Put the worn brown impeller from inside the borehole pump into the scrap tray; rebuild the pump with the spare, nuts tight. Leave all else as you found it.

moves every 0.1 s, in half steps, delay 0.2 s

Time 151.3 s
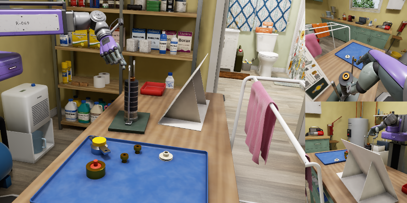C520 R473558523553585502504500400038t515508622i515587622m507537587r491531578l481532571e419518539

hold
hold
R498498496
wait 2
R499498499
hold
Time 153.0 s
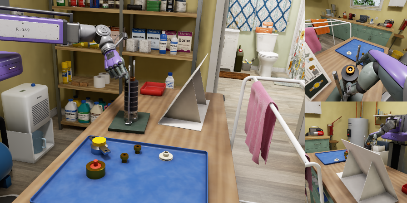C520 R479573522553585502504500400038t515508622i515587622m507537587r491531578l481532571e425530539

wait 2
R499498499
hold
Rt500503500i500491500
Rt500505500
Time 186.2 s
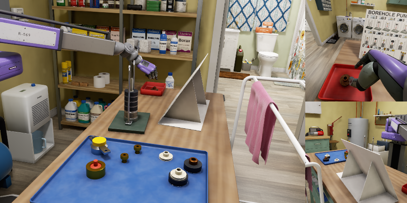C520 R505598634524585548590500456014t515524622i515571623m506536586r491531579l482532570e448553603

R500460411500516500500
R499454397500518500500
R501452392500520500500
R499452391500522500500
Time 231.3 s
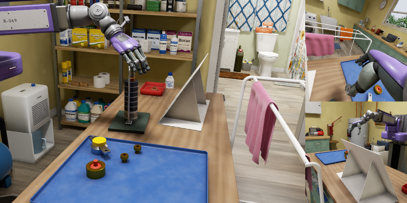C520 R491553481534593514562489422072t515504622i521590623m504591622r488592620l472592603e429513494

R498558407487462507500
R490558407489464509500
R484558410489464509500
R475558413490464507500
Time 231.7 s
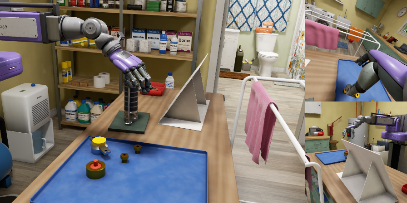C520 R491565462525596514581488442072t515504622i521591623m504591622r488592620l472592603e430521474

R470556419489464506500
R462558424489464509500
R459558430487462510500
R453558436487462510500
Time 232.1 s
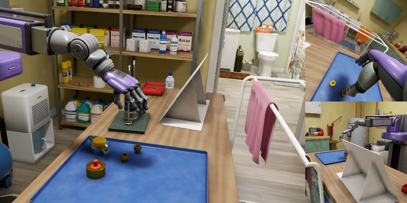C520 R485577446516598512593489466072t515504622i521591623m504591622r488592620l472592603e427530456

R448558442489464509500
R445556450489464509500
R444556457489464509500
R443554464489464509500
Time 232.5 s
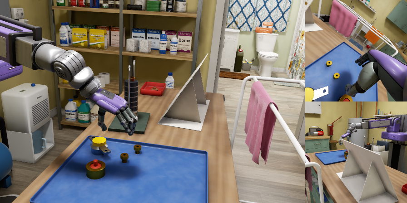C520 R475589434507599507599493492072t515504622i521591623m504591622r488592620l472592603e422538441

R444550469489468509500
R456538477492474506500
R469526484494482506500
R483512492
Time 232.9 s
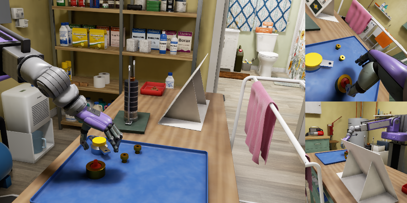C520 R464600427502600501599498515072t515504622i521591623m504591622r488592620l472592603e417545433

hold
hold
R500500500500500500500
hold
hold
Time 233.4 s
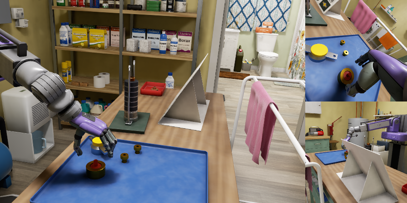C520 R462601426500600500598500519072t515504622i521591623m504591622r488592620l472592603e416546432

R499518501
R499540501
R499556501
R500558500
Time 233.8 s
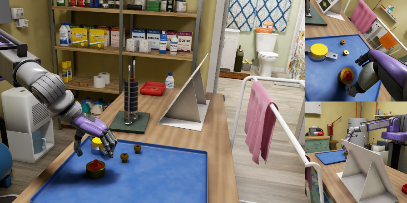C520 R462604426500600500598500519072t515504622i521591623m504591622r488592620l472592603e416549432

R500550500
R500536500
R499518501
R497506500
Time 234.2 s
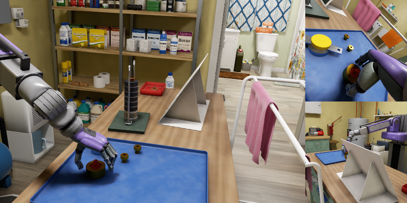C520 R463615426500600500598500519072t515504622i521591623m504591622r488592620l472592603e417558432

hold
hold
R500498500
hold
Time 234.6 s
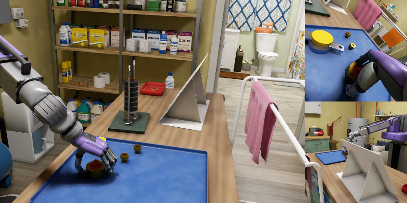C520 R462617426500600500598500519072t515504622i521591623m504591622r488592620l472592603e417559432

hold
R501498501
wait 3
Rt500503500i500497500m500496500r500497500l500497501
Rt500507500i500493500m500493500r500494500l500494502
Rt500510500i500490500m500490500r500491500l500492503
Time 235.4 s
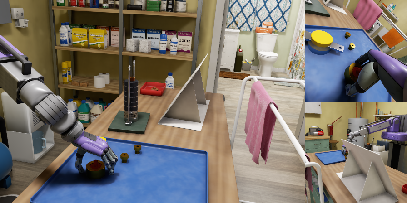C520 R463617426500600500598500519071t515504622i521590623m504590622r488591620l472591603e417558432

Rt500510500i500489500m500489500r500489500l500492502
Rt500508500m500489500r500489500l500492502
Rt500494500i500493500m500496500r500495500l500492502
Rt500502500i500496500m500499500r500496500
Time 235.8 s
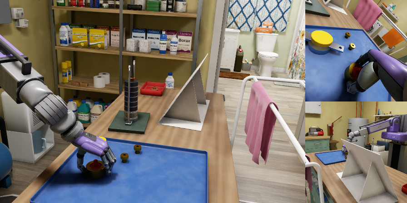C520 R463617426500600500598500519053t515512622i521580623m504580623r488581620l472582606e417558432

Rt501518497i500489499m500496499r500497500
Rt502534492i499482497m500492498
Rt502536490i499479496m500490497
Rt503536489i499475495m501485497
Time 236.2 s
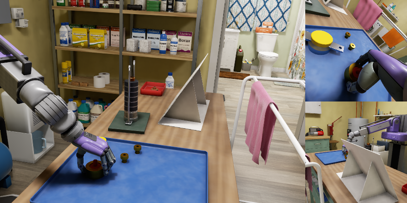C520 R463617426500600500598500519050t516513622i521577623m504578623r488575620l472576608e417558432

Rt503536489i499474495r500496500l501496500
Rr500495500l501495500
Rt502536488
hold
R497496500
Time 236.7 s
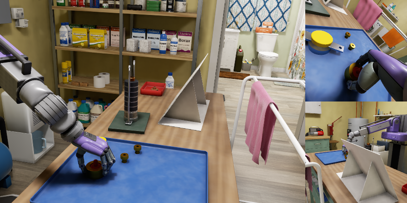C520 R463617426500600500598500519049t516514623i521577623m504578623r488570620l473572608e417558432

R499480501
R500458500i500473495m500484496r500495499
R500428503t502535489i500474495m500485496
R500404508t502533489i499476495r500497499
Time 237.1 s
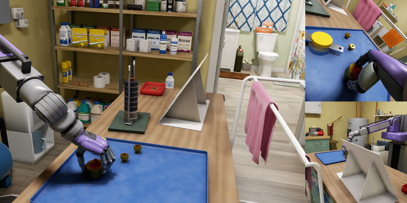C520 R463613426500600500598500519049t516514623i521578623m504578623r488570620l473571608e417555432

R510398527500502500500t501530491i498480497m501487497r500500499
R519402546500506500500t501526493i499482497m501488497
R527410564500508500500t500524494i499483498r500498500
R530416576500508500500t500523494i499482497m501489497r501499500
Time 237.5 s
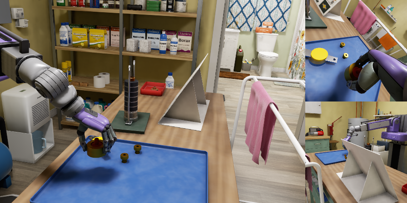C520 R465594431500600500599500517049t516514623i521578623m504578623r487569619l473571608e418540437

R530422581501508499500t500522494
R529424583501508499500t500523494r500499500
R524424584501508499500t501529492i499479497m500488497r500497500
R523424586500508500500t502536488i499475495m500486496r500497499
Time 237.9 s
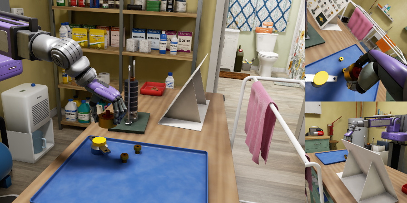C520 R471579447500600500599500511049t516513623i521577623m504578623r488569619l473571608e421527452

R520424586500508500500t502537488i499474495m500485496r500498500
R520424586501508499500r501500500
R519424587501508499500i499475495r500498500
R515426586501506499500t501534489i499476495m501486496r500499500
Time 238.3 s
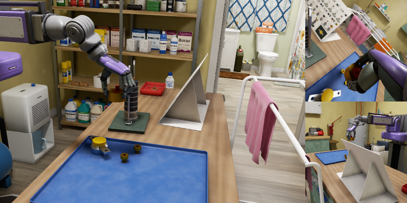C520 R476564465500600499600500505049t516513623i521577623m503577623r487569620l473571608e424515468

R513426587501506499500t501531491i499479497m501487497
R510430590500508500500t500528492i499481497m501488497r500501500
R511448599500508500500t500526493
R509468606501508499500t500523494i499483497m501489497
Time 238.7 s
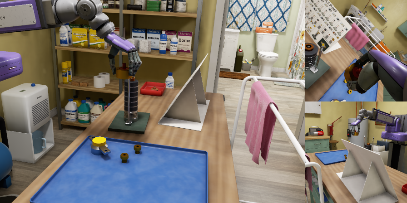C520 R479549483500600499600500499049t515513623i521577623m504578623r487569620l473571608e427504484

R508490610503508500500t500520495i499485498m501490498r501498500
R505500610503508500500t500519496
R504506606500508500500t500525493i499481497m501489497
R502508599500506500500t501532491i499477496m500487497r500500499
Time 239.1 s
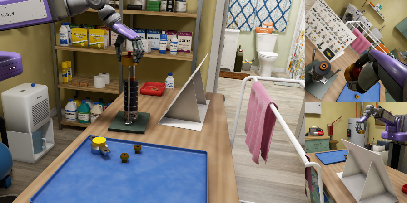C520 R481547506500600500600500493050t515513623i521577623m504578623r488569620l473571608e429501503

R499506576501504499500t502536488i499475495m500485496r500501500
R498502551501504499500t502537488r500499499
R498498523r500495499
R499496507
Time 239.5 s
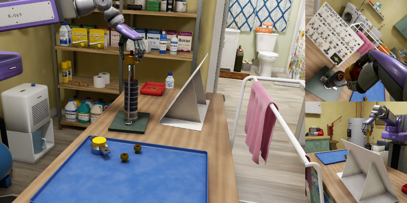C520 R482549522500600499599500489049t515513623i521577623m503577623r488570620l473571608e429503517

Rt502534489i499476495m501486496r500496499
Rt502531491i500480497m501487497r500498500
Rt501528492i500481497m501488497r501499500
Rt501526493
Rt501525494m501489497r500499500
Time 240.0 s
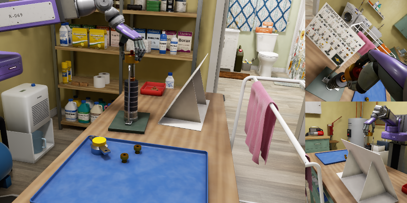C520 R482549524500600500599500489049t515513623i521577623m503577623r487569619l473571608e429503518

R496494496t501524494i499482497
Rt501523494r500499500
hold
Rt501529492i498480497m500488497
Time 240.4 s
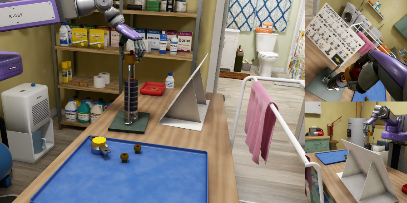C520 R482549523500600500599500489049t515513623i522577623m504578623r487569620l473571608e429503518

Rt502534490i498477496m500486497
Rt502535488i499476495m500486496
R499504499t502534489m501486496
R499520499t502532490i499478495m501487496
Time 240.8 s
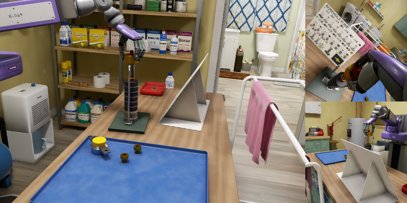C520 R482549523500600500599500489049t515513623i521577623m503577623r488569620l473571608e429503518

R499536499t502530491i499479496
R499544499t501528492i499480497m501488497
R499546499i499480497
R499544499
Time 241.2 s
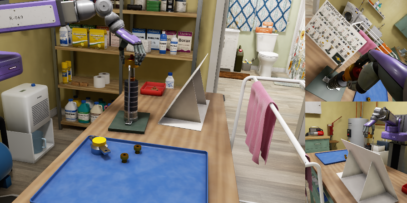C520 R482555523500600500599500489049t515513623i522577623m504578623r488569620l473571608e429507518

R499538499t501527493m500488497
R499534499t501526493i499481497r500500499
R497528497
R497520497t501525494r500499500
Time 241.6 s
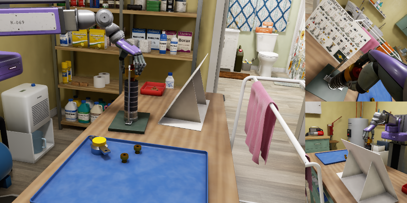C520 R482565523500600500599500489049t515513623i522577623m504578623r488569620l473571608e429516518

R497510497
R499502499t501526493
Rt501527493i498480497r500498500
Rt502532491i498477496m501486497r500499500
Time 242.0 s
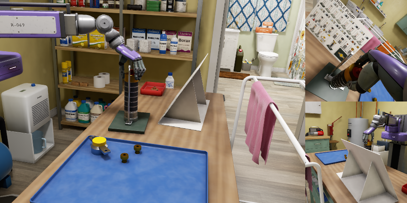C520 R482569523500600500599500489049t515513623i521577623m504578623r487569620l473571608e429519518

Rt502535489i499476495m501486496
R499496499r501500500
hold
hold
hold
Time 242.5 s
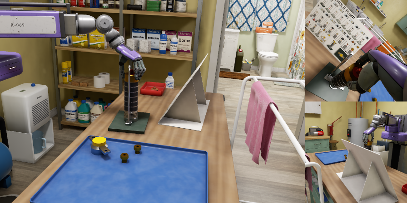C520 R482569523500600500599500489049t515513623i522576623m504577623r488570620l473571608e429519518

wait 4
Rt503533490i498478496
R497500497t501517497i499489499m500494499
R497500497503500500500t500499500i501500500m500501500
Ri501500500r500501500l500501500
R497500497504500498500t500499500i500500499r500501500
R497500497504500498500i499500500m500501500r500502500l500502500
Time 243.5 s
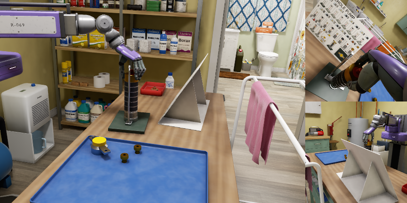C520 R482569523500600501599500489052t515512623i522578623m504579623r488570620l473571608e429519517

Rt500499500i500501500r500502500l500503500
R499500499503500500500t500495499i500504500m500505499r500506500l500505500
R499496499503500500500t500493499i500508500m500508500r500511500l500511498
R499482499t500495499i499509500m500509500r500516499l500513497
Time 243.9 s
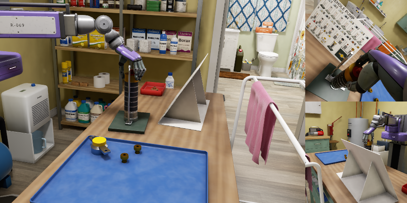C520 R482569523501600503599500489054t515511623i522580623m504580623r488572620l473574608e429519516

R499466499497500500500t500499500i499505500m500504500
R499452499494500500500l499507498
R499440499494500500500t500502500
R499432499
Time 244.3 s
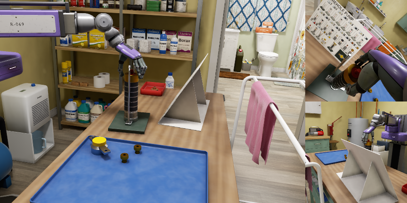C520 R482565523501600502599500489068t515505622i521589623m504589623r488588619l473587605e429515517

R500430497499500501500
R500442497
R497458497
R497478497
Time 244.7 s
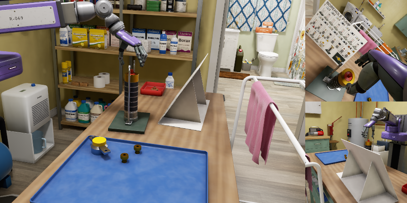C520 R482551523500600500599500489066t515507622i521588623m504588623r488589619l472589604e430504518

hold
hold
hold
hold
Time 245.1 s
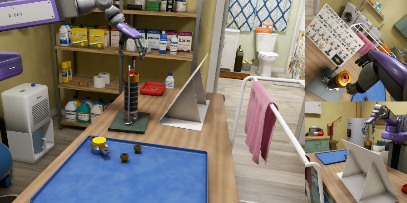C520 R482548523500600500599500489066t515507622i521588623m504588623r488589619l472589604e430502518

R498498479500496500500t500498500i500502500m500502500r499502500l500502499
R498496456500490500500t500497500i500503500m500503500
R496494427500484500500r500502500
R494494405500480500500
R489494390501478499500
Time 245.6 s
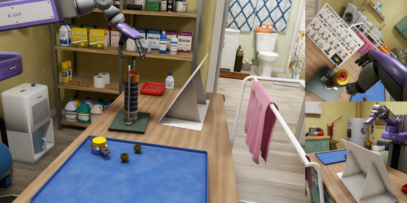C520 R482547518500600500600500493070t515505622i521590623m504590623r487591619l472591604e429502510

R485496386501476499500
R482514391500476500500
R481538399499476501500
R481564416499476499500
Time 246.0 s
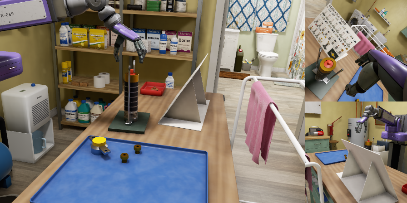C520 R480547496500600501600500510072t515504622i521591622m504591623r488591619l472591604e428502488

R482582430499476499500
R477592440500478500500
R473594444499478501500
R466594446499478501500
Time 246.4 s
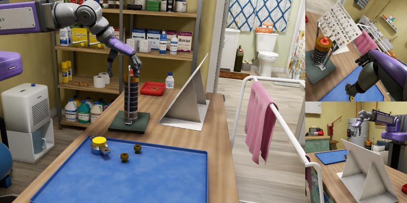C520 R476561480500600500596500527072t515504622i521591622m504591623r488591619l472591604e426515473

R463594446500478500500
R459592450500478500500
R457592453500478500500
R454588459499478501500
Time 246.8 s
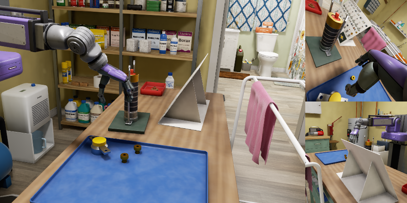C520 R471578470500600500592500540072t515504622i521591622m504591623r488591619l472591604e423527464

R455580463499480501500
R463562473500484500500
R476542482500490500500
R486520492
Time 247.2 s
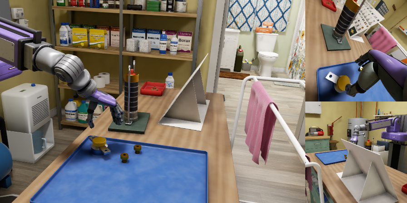C520 R461598461500600500584500554072t515504622i521591622m504591623r488591619l472591604e417544453

R494506497499498501500
hold
hold
hold
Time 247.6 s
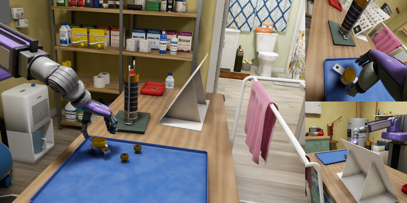C520 R458603459500600500582500557072t515504622i521591622m504591623r488591619l472591604e416546452

hold
R500500500
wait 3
R499518501
R499540501
